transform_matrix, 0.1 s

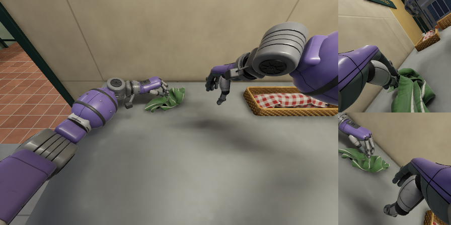R 523 -157 167, 3 1 -100, 96 27 3, 55, tips 15 12 124, 21 82 125, 4 82 125, -12 83 122. L 654 17 54, 26 -58 -78, -32 71 -63, 0, tips 15 -42 126, 22 -53 126, 3 -52 128, -13 -47 122. Base. Head 0 49. Camera 178 0 463, 66 0 -75, 0 -100 0
right matrix: -0.268 0.963 0.030 0.523 0.964 0.268 0.007 -0.157 -0.002 0.030 -1.000 0.167; gripper: 0.055; thumb: 0.015 0.012 0.124; index: 0.021 0.082 0.125; middle: 0.004 0.082 0.125; ring: -0.012 0.083 0.122
left matrix: -0.912 -0.319 0.257 0.654 -0.409 0.708 -0.576 0.017 0.001 -0.630 -0.776 0.054; gripper: 0.000; thumb: 0.015 -0.042 0.126; index: 0.022 -0.053 0.126; middle: 0.003 -0.052 0.128; ring: -0.013 -0.047 0.122
base: 0.000 0.000 0.000
head: 0.001 0.850

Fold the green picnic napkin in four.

right ring: -0.012 0.082 0.122
left matrix: -0.912 -0.319 0.257 0.653 -0.409 0.708 -0.576 0.018 0.001 -0.630 -0.776 0.057; thumb: 0.017 -0.065 0.117; index: 0.020 -0.041 0.121; middle: 0.005 -0.043 0.123; ring: -0.013 -0.048 0.122
